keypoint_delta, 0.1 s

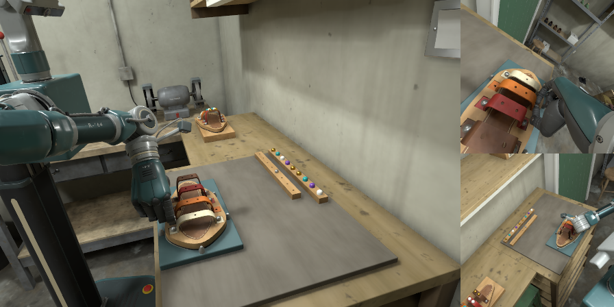R -160 371 489, 12 99 2, 25 -1 -97, 1, tips 18 34 107, 20 55 108, 6 45 64, -10 42 57, -22 41 52. Base. Camera 415, -3 41 91, 100 8 0

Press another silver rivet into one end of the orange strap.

R513503503477501490475501498t504529479i505475478m500500500r500500499l500500500 B500500500
